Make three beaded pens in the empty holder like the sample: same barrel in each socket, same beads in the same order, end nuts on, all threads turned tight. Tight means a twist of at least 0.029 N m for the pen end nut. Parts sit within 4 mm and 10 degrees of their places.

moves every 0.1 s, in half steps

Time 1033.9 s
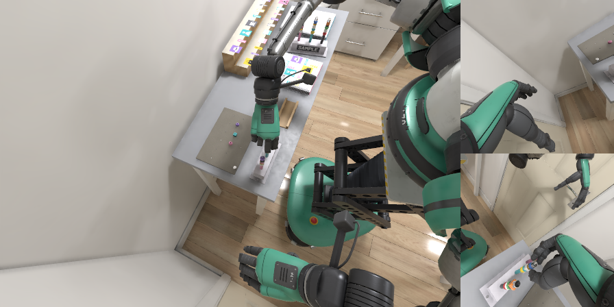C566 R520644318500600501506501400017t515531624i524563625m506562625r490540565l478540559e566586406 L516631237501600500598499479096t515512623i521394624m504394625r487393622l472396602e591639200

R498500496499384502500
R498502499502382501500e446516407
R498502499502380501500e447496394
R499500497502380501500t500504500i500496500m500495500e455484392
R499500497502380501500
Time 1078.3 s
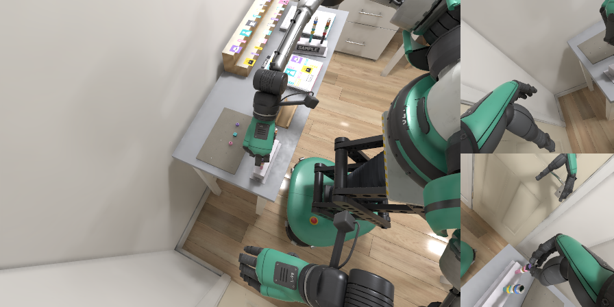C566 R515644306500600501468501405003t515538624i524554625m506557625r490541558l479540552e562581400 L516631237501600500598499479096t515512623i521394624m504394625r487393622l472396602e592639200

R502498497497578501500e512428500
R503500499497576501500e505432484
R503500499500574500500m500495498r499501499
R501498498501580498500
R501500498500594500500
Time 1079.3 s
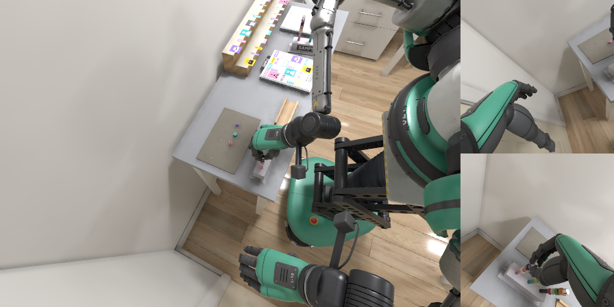C566 R515644305499600499409500541003t515538624i524554625m506557625r490542556l478541551e554568378 L516631237501600500598499479096t515512623i521394624m504394625r487393622l472396602e592639200

R501500498501592498500
R503500499501566498500
R502500501501534498500
hold
R502500501
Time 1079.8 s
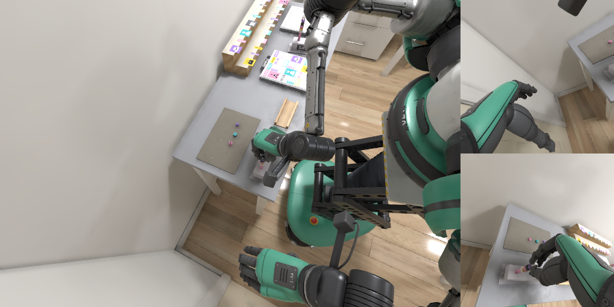C566 R515644305500600500432500573003t515538624i524554625m506557625r490542556l478541551e551571366 L516631237501600500598499479096t515512623i521394624m504394625r487393622l472396602e591639200

hold
R502500501500502500500t501505498i499497499m500497498
R500500500500506500500t500501500i500499500m500499500
R500500500500500500500t500499500i500501500m500501500
R500498500500474500500t500499500i500502500m500502500e501506522
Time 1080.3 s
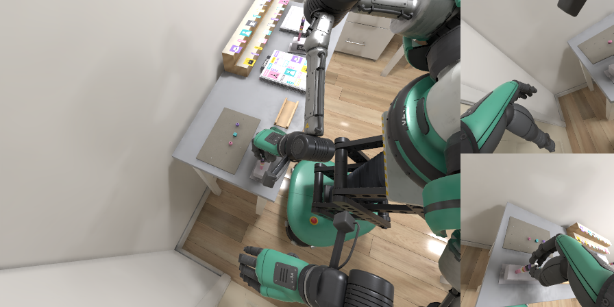C566 R515644305500600500431500573005t515536624i525555625m506558625r490542556l478541551e551572366 L516631237501600500598499479096t515512623i521394624m504394625r487393622l472396602e592639200

R502498501500440500500t500498500i500502500m500503500
R502500501500410500500t500498500i500503500m500503500
R502500504500390500500t500496500i500507500m500505500r500499502l500499501
R501498503500382500500i499506500m500503500r500499504l500499503e533490601
R501498503499382502500l501498506
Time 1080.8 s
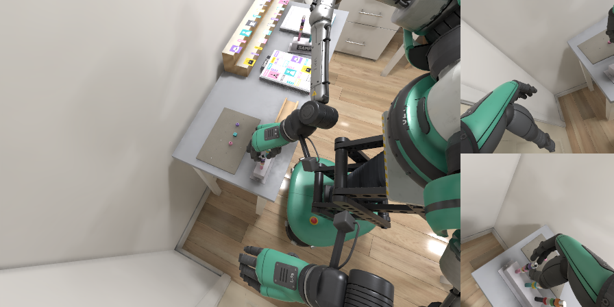C566 R515644306501600501400501496016t514532624i524562625m506563625r490541559l478540553e555570385 L516631237501600500598499479096t515512623i521394624m504394625r487393622l472396602e592639200

R502500501499384502500r500499506e540498586
R502500501498390499500
R499498502498404499500r500500504l500500502
R496496502497418501500t500499500r500500502l500500502
R497498501497424501500r500500502
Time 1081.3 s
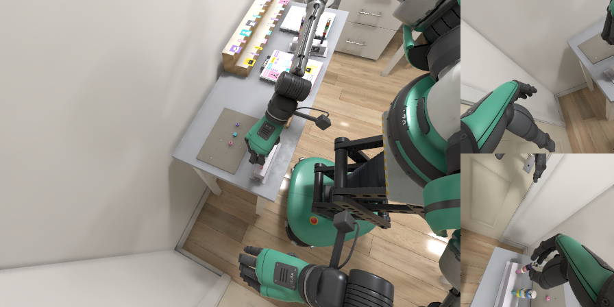C566 R515644306500600501438501421017t515531624i524563625m506563625r490540565l478539558e563571399 L516631237501600500598499479096t515512623i521394624m504394625r487393622l472396602e592639200

R497498501497424501500l501500502
R498498499499424502500e491572504
R497500501499420502500e485590491
R497502501500406500500
R497500501500390500500
